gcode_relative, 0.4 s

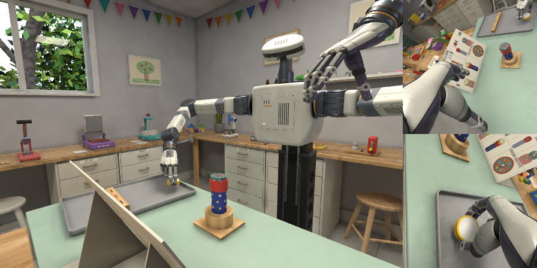R 480 -314 52, 1 0 -100, 63 78 1, 49, tips 15 15 124, 24 79 125, 7 80 125, -10 40 59, -21 40 54. L 498 322 403, 0 0 -100, -66 75 0, 96, tips 15 12 123, 21 -106 124, 4 -106 125, -13 -107 122, -28 -104 102. Base. Camera 1016 450 389, -68 -72 -14, -73 69 -2

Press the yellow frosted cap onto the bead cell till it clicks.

T1 G91 G1 X5.5 Y30.9 Z72.7 A-0.1 B0.4 C0.0 S34.6
T1 M100 (ring) 0.1 1.3 -2.5
T1 M100 (little) -0.5 1.4 -2.4
